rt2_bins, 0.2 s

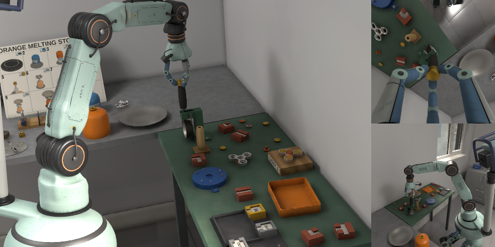R 475 -151 232, 0 0 -100, 55 84 0, 21, tips 0 -18 146, 16 9 146, -16 8 146. Base. Camera -1299 -1098 1050, 79 42 -44, 43 -90 -9

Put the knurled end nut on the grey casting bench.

0 128 128 128 128 128 211 244 128 128 128 128 128 128 128 128 128 128 128 128
